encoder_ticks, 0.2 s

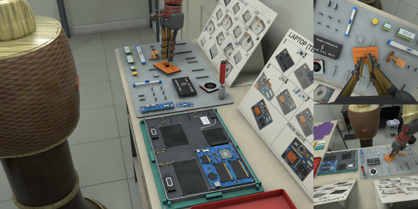R joints -26 37 39 77 -1 35 -2, 533 247 914, -11 -7 -99, -48 88 0, 14. Torso joints 412. Camera 384 -1005 1539, 6 82 -56, 99 -10 -5
1749,2463,2489,2924,2039,2445,2026,14,412

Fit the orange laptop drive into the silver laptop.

1750,2464,2490,2924,2041,2442,2024,14,412
